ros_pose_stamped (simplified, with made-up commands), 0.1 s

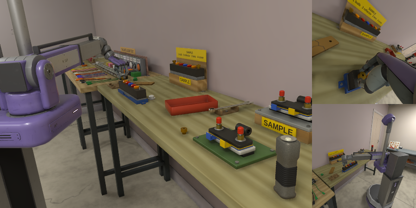R 162 743 95, 0 0 -100, 99 -15 0, 16, tips 16 33 122, 24 63 123, 6 63 122, -8 29 64, -17 31 56. Base. Camera 631 -792 387, -17 94 -29, 98 15 -8
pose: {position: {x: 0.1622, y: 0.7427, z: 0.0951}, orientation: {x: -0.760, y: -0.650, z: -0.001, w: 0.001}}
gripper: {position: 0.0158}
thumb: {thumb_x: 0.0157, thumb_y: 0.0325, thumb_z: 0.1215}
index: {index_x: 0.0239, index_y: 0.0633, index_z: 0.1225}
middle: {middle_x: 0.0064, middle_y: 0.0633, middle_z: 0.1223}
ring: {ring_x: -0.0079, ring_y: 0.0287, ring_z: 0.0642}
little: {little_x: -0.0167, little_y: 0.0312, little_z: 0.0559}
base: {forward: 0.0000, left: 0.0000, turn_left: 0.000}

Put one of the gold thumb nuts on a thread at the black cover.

pose: {position: {x: 0.1627, y: 0.7435, z: 0.0950}, orientation: {x: -0.856, y: -0.516, z: -0.001, w: 0.000}}
gripper: {position: 0.0021}
thumb: {thumb_x: 0.0161, thumb_y: 0.0340, thumb_z: 0.1210}
ring: {ring_x: -0.0082, ring_y: 0.0291, ring_z: 0.0628}
little: {little_x: -0.0166, little_y: 0.0311, little_z: 0.0573}
base: {forward: 0.0001, left: -0.0001, turn_left: 0.000}
